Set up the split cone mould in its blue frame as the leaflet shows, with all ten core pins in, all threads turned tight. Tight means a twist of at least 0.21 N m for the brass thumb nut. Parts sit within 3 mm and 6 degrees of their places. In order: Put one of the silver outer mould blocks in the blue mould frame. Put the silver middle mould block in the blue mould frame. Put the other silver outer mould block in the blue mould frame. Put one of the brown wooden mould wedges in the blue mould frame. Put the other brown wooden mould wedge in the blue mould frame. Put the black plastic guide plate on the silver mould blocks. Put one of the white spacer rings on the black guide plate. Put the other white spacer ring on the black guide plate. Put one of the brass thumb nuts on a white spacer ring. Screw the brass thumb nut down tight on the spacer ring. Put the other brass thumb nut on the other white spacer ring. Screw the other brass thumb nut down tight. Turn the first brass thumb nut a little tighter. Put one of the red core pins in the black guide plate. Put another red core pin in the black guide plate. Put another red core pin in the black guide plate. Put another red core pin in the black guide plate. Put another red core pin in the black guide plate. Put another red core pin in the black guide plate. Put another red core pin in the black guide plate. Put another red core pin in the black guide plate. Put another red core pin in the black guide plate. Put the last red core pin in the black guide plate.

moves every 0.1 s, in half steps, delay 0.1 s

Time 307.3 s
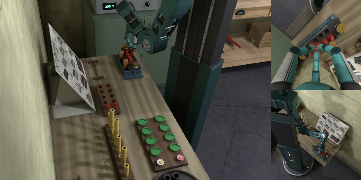C539 R508696580500600499419500441008t500488652i511506652m489506652e532652518

hold
hold
R503518501
R503536501501500502500
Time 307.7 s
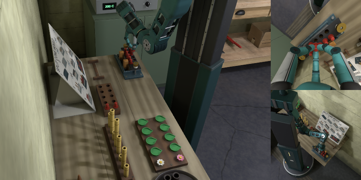C539 R508696580500600500419500441008t500488652i511506652m489506652e532652518

R503540501
R503534501
R504528502
R502522503
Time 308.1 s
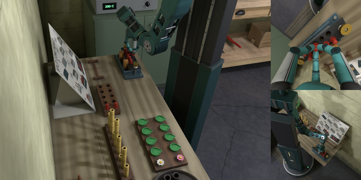C539 R508704580500600500419500441008t500488652i511506652m489506652e533652517

R501516502
R501510502
R501506502
hold
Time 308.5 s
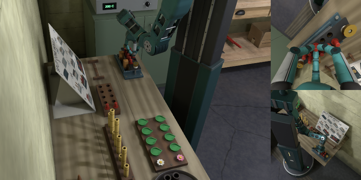C539 R508706580500600500419500441008t500488652i511506652m489506652e533652517

hold
Rt500506497i492495496m508495495
Rt500502499i497498499m503498499
Rt500499500i501500500m499500500
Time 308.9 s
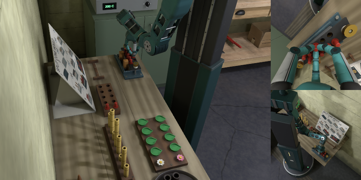C539 R508706580500600500419500441009t500487652i511506652m489506652e533652517

Rt500499500i501501500
Rt500498500i501501500m499501500
Rt500498500i502501500m498501500
Rt500497500i502501500m497502500
Rt500498500m498501500
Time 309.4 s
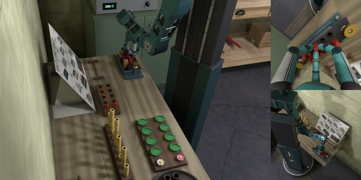C539 R508706580500600500419500441016t500484652i514508653m486508653e533652517

Rm498501500
Rt500499500i501501500
R503500501
R503484501
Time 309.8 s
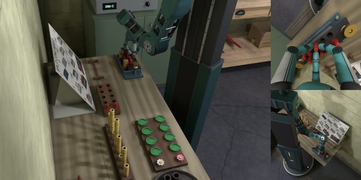C539 R508706580500600500419500441019t500482652i515509653m485509653e533653517

R502468499500498500500
R500460493500494500500
R498462480500490500500
R491478448500480500500
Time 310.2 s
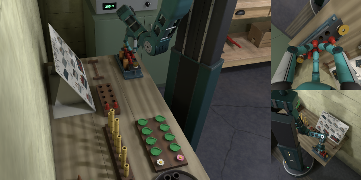C539 R508698578500600501422500438019t500482652i515509653m484509653e534653515

R486494417500470500500
R484502404500466500500
R486504405498464501500
R485504408497462499500
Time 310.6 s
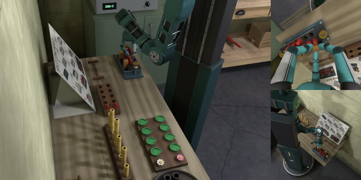C539 R504697558500600501439500420019t500482652i515509653m484509653e541657501

R485504411497462499500
R485506411498462501500
R483506409498462501500
R485504408498464501500
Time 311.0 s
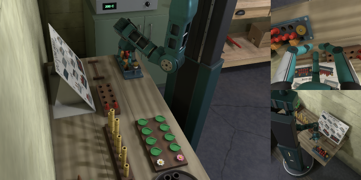C539 R500697537500600501465501406019t500482652i515509653m484509653e552657492

R485504408498464501500
R485506408498462501500
R483506409497462499500
R483504409497464499500
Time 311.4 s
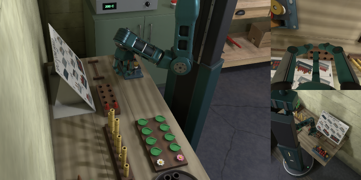C539 R497698517500600501493501400019t500482652i515509653m484509653e560657491

R483504409498464501500
R482506408498462501500
R483506409497464499500
R483504412497468499500
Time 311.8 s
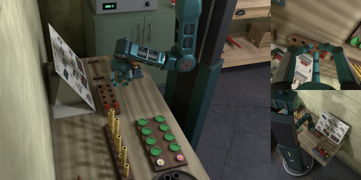C539 R493698496500600501521501402019t500482652i515509653m484509653e560657496

R483508417497472499500
R489522439497480499500
R493536466498488501500
R498542487498494501500
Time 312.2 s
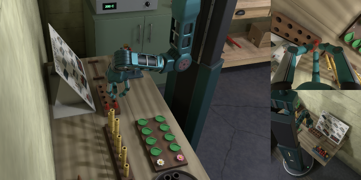C539 R490703483500600501537501407019t500482652i515509653m484509653e556657496

R502544499
R502538503
R501530502
R499520503
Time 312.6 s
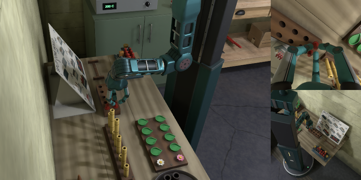C539 R490711482500600501538500407019t500482652i515509653m484509653e557657497

R499514503
hold
hold
hold
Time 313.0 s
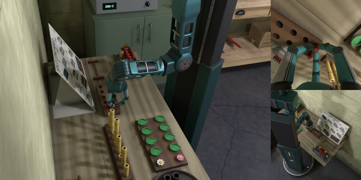C539 R490712482500600500538500407019t500482652i515509653m484509653e557657497

hold
Rt500502500i497498500m503498500
Rt500505500i495497500m505497500
hold
Rt500505500i495497500m505497500
Rt500501500i498499499m503499499
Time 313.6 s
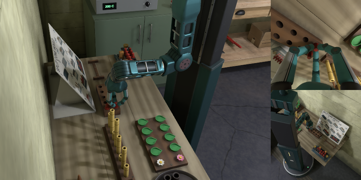C539 R490712482500600500537500407011t500486653i512507653m488507653e557657497

Rt500504498i494496496m507496496
Rt500507496i490494493m511494493
Rt500509495i489493493m511494493
R503498501t500508496
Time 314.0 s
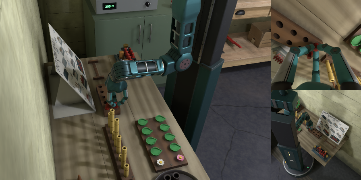C539 R490712482500600500537500407009t500487652i511506652m489506652e557657497

R503482501
R502462503
R502440503498502501500
R503426508499506503500
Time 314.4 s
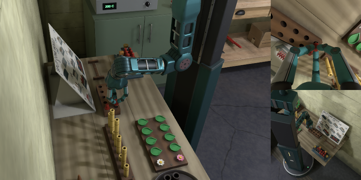C539 R490704482499600500537500407009t500487652i511506652m489506652e557657497

R508432529500512507500
R513450554498520511500
R521472576498528508500
R523488589502534503500
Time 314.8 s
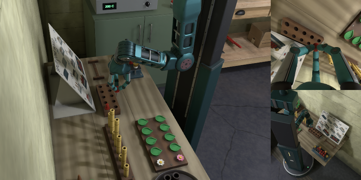C539 R492692492493600500523501403009t500487652i511506652m489506652e561657497

R521496593502536499500
R519498591502536496500
R519498591501534494500
R519498591500534493500
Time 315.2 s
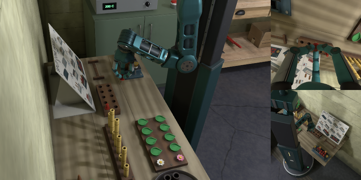C539 R497691512495600501496501400009t500487652i511506652m489506652e562657492

R521496593497536492500
R519496594498536494500
R519496594499536496500
R519498594501536497500
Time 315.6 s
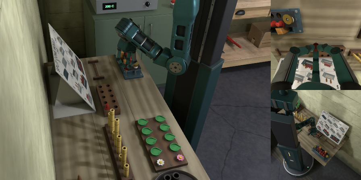C539 R501689532500600500469499405009t500487652i511506652m489506652e553657491

R521498593502536499500
R521496593502534499500
R522496594502534499500
R520496596502536499500
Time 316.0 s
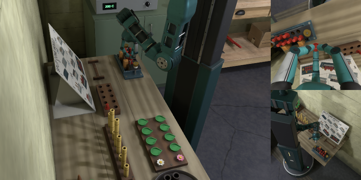C539 R506688552500600500445500417009t500487652i511506652m489506652e543657499

R520496596502536499500
R519500591502532499500
R516520572502526499500
R510538546500518500500
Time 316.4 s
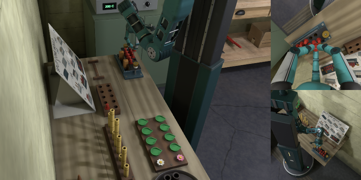C539 R510689571500600500426500432009t500487652i511506652m489506652e536654511

R506540523500510500500
R502532506
R503520501
hold
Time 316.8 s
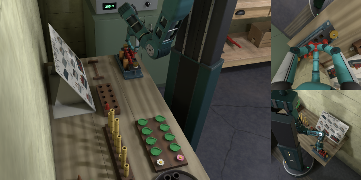C539 R510696573500600499423500436009t500487652i511506652m489506652e536654512

hold
Rt500508496i490493495
R501504502
R502520499
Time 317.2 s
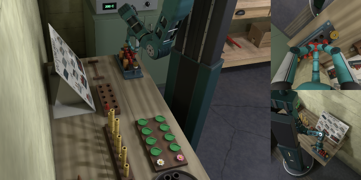C539 R510696573500600500423500436009t500487652i511506652m489506652e536654512

R502536499
R501538502
R501534502
R503528501
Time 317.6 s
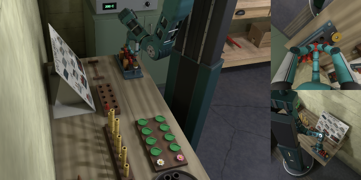C539 R510703573501600500423500436009t500487652i511506653m489506652e536655511

R503520501i490493494
R501514502
R501512502
hold
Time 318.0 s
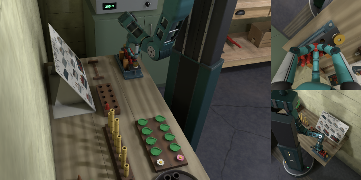C539 R510707573501600500423500436009t500487652i511506652m489506652e537655510

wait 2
Rt500504498i495496497m505497497
Rt500499500i499500500m501500500
Ri501500500m499500500
Rt500499500i501501500m499501500
Rt500498500i502501500m498501500
Rt500497500i502501500m498501500
Ri503501500m498501500
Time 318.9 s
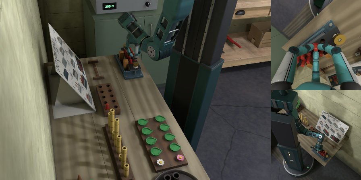C539 R510707573500600500423500436015t500484652i513508653m487508653e537655510

Ri503502500m498501500
Rm498501500
hold
R501494502
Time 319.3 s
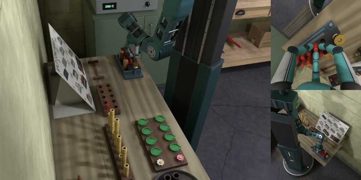C539 R510707573500600500423500436019t500482652i516509653m485509653e537655510

R501480502
R502468499500498500500
R501462494500494500500
R493466476500486500500
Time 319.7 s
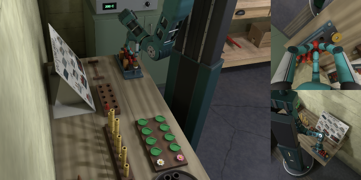C539 R510700572500600500425500434020t500482652i516509653m484509653e537655510

R484480445500478500500t500499500
R478494426500472500500
R476500419498468501500
R477504418498464501500
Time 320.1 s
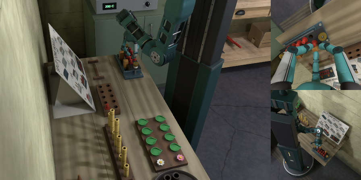C539 R505697558500600500440501420020t500482652i516509653m484509653e541657501

R476506419498464501500
R477504421498464501500
R477504421498464501500
R476504419498464501500
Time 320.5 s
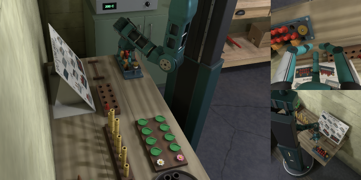C539 R500697539500600501464501407020t500481652i516509653m484509653e550658493

R476504419498464501500
R477504421498464501500
R477506421498466501500
R474504421497466499500
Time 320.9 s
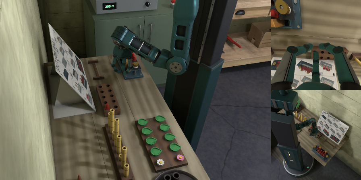C539 R494698521500600501491501400020t500481652i516509653m484509653e556657491

R474504421497464499500
R474504421498464501500
R476504419498464501500
R476504419498464501500
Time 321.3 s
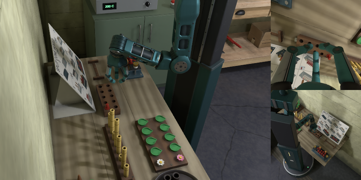C539 R488698503500600501519501402020t500481652i516509653m484509653e557657494

R476504419497464499500
R474504421497466499500
R474504421498470501500
R479514434498476501500
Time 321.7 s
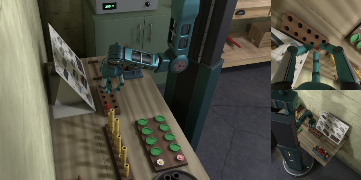C539 R482699485500600501543501410020t500481652i516509653m484509653e551658494

R489530459497484499500
R495540482497492499500
R499542496
R501540502
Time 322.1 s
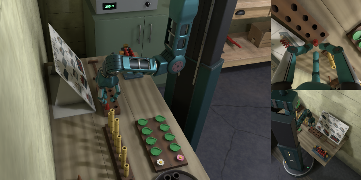C539 R481706479501600500550500413020t500481652i516509653m484509653e550658493

R502534503
R502526503
R501518502
R501510502
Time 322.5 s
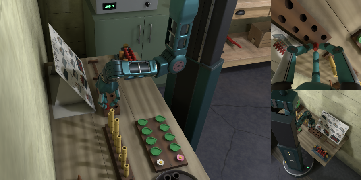C539 R481712479501600500550500413020t500481652i516509653m484509653e550658493

hold
hold
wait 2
Rt500503500i497498500m503498500
Rt500505500i495497500m505497500
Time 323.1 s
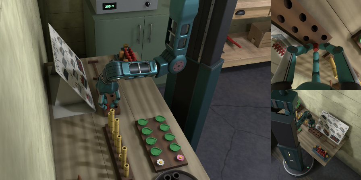C539 R481712479500600500550500413019t500482652i516509653m485509653e550658493

Rt500505500i495497500
Rt500505500i495497499m505497499
Rt500501500i494497499m501499499
Rt500503498i495497497m505497497
Rt500506497i492495495m509495495
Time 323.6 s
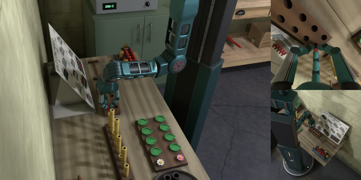C539 R481712479500600500550500413011t500486653i511506653m488507653e550658493

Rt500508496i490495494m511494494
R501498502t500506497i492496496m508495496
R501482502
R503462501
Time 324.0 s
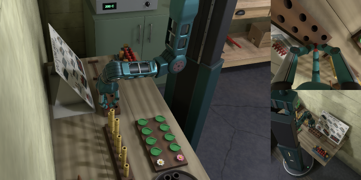C539 R481712479501600500550500413009t500487652i511506653m489506652e550658493

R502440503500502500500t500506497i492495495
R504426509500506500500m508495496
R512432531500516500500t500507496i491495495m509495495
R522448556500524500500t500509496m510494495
